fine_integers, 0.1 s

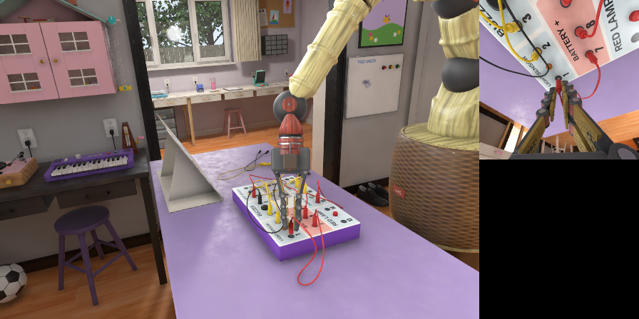R 634 232 96, 9 34 -94, -96 27 1, 10. Base. Camera 799 846 490, -8 -94 -34, -99 10 -6
63446,23234,9618,-17140,22680,3200,1041,0,0,0

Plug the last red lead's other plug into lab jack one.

63404,23300,9272,-17129,22679,3237,554,0,-1,-1
